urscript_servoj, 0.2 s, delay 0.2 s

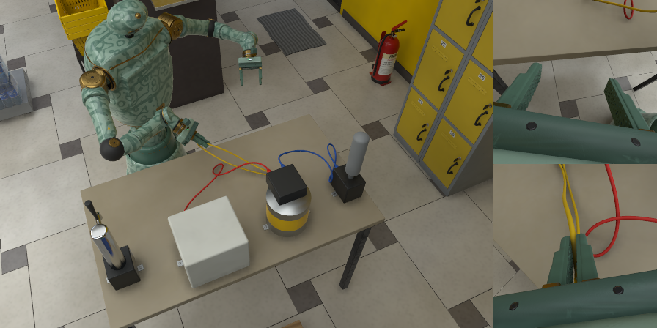R joints 84 39 -104 129 36 -87 -62, 500 -90 140, 79 22 -57, 26 -97 -1, 6. L joints 6 59 7 113 -103 72 -63, 472 319 171, 48 -66 -57, -81 -58 0, 78. Torso joints 312. Base. Camera 1360 -994 1564, -36 50 -79, 83 55 -3
servoj([1.4730, 0.6891, -1.8179, 2.2454, 0.6227, -1.5232, -1.0840]) # right
rq_move(240) # right
servoj([0.0980, 1.0250, 0.1197, 1.9636, -1.8002, 1.2581, -1.0998]) # left
rq_move(75) # left
set_torso([0.312])
set_base([0.000, 0.000, 0.0000])

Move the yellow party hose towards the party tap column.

servoj([1.4729, 0.6899, -1.8182, 2.2443, 0.6214, -1.5209, -1.0847]) # right
rq_move(255) # right
servoj([0.1010, 1.0250, 0.1164, 1.9628, -1.8015, 1.2581, -1.0986]) # left
set_base([-0.068, -0.074, -0.0390])
